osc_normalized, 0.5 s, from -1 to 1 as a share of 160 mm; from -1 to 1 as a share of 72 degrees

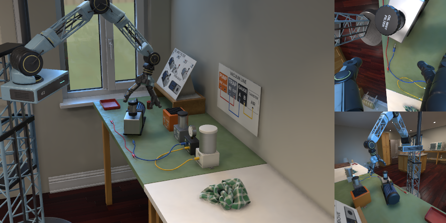R 511 455 237, -20 -31 -93, 79 51 -34, 144, tips 0 -85 177, 30 124 158, 0 82 178, -30 124 157. Base. Camera 1468 -2114 1218, -27 89 -36, 96 29 0

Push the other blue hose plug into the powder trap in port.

[0.121, -0.224, -0.024, 0.030, -0.034, 0.317, -0.45, 0.000, 0.069, 0.003, 0.000, 0.000, 0.000, 0.000, -0.109, 0.001, 0.000, 0.000, 0.000, 0.000, 0.000, 0.000]
